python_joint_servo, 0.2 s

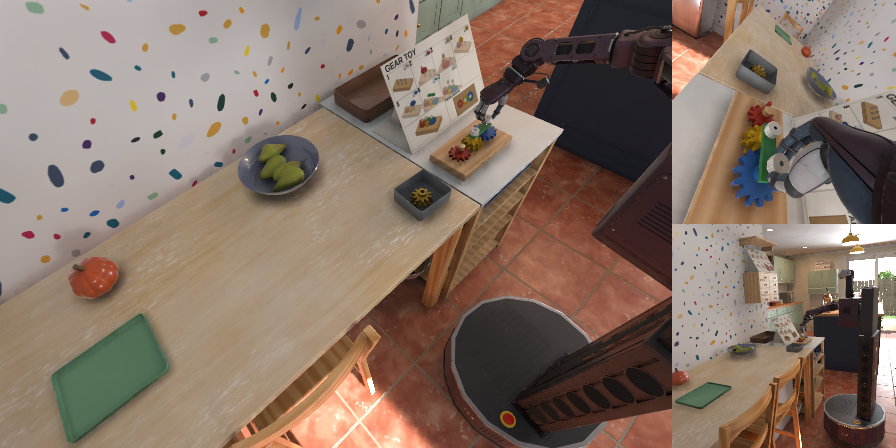R joints 84 46 -103 63 131 -55 -70, 574 -222 109, 0 0 -100, 34 94 0, 20, tips 13 24 104, 20 56 105, 5 57 105, -9 35 47, -18 35 43. Torso joints 621. Base. Camera 54 601 809, 54 -24 -81, -54 -83 -11
arm.servo_j([1.471, 0.795, -1.797, 1.096, 2.279, -0.956, -1.219])
arm.gripper.move(0.020)
arm.move_thumb(0.013, 0.024, 0.104)
arm.move_index(0.020, 0.056, 0.105)
arm.move_middle(0.005, 0.057, 0.105)
arm.move_ring(-0.009, 0.035, 0.047)
arm.move_little(-0.018, 0.035, 0.043)
torso.move(0.621)
base.move(0.000, 0.000, 0.000)

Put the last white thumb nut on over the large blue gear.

arm.servo_j([1.465, 0.795, -1.794, 1.094, 2.276, -0.954, -1.234])
arm.gripper.move(0.006)
arm.move_thumb(0.014, 0.032, 0.102)
arm.move_index(0.019, 0.052, 0.104)
arm.move_middle(0.005, 0.052, 0.103)
